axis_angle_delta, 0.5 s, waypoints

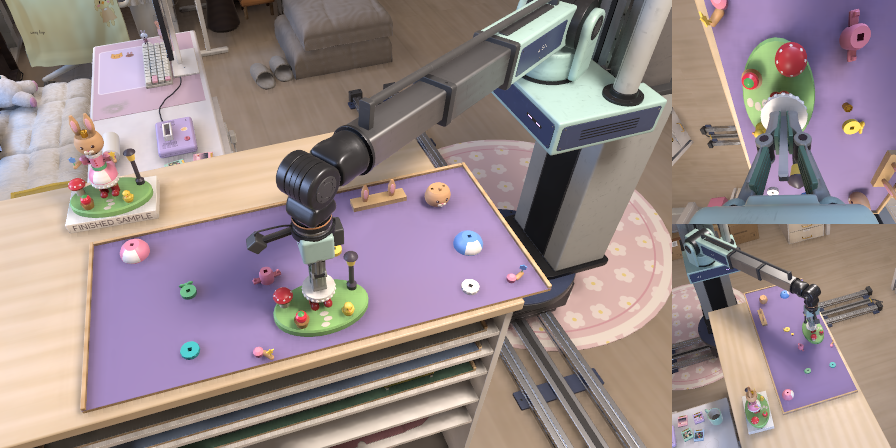R 765 450 925, 0 0 -100, -3 -100 0, 6. Base. Camera 879 1042 1669, -17 -68 -71, -96 29 -4

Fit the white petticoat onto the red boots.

position: 0.0 0.0 0.0; gripper: 2.0
base: 0.0 0.0 0.0
